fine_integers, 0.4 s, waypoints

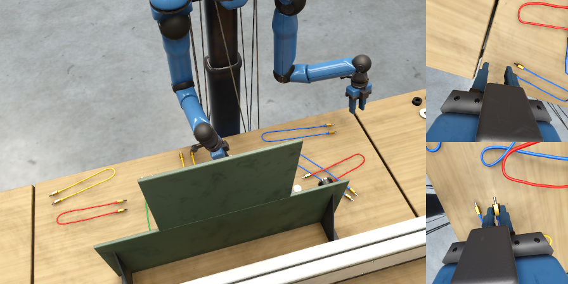R 362 -117 81, 7 36 -93, 99 -12 3, 15. L 298 491 133, 25 5 -97, 17 -99 0, 37. Base. Camera 1215 -311 1473, -56 10 -82, 25 97 -6
36230,-11719,8104,-21533,-19243,-4340,1549,29756,49143,13304,-30799,-2656,-4026,3748,0,0,0

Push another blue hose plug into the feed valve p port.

40984,-14197,16498,-22508,-18564,-5403,0,29775,49142,13289,-30800,-2656,-4021,3749,-1,-1,-1
